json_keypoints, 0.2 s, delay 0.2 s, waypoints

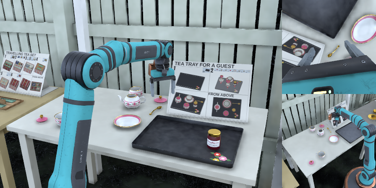R 754 237 154, 0 0 -100, -93 38 0, 98. Camera -222 -854 720, 57 74 -36, 78 -62 -4
{"arm": {"points": [753.6, 237.5, 273.9, 808.6, 214.6, 154.1, 699.2, 259.3, 153.7]}}

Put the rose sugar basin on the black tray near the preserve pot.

{"arm": {"points": [779.9, 365.1, 273.0, 837.5, 343.7, 153.2, 722.7, 385.4, 152.8]}}
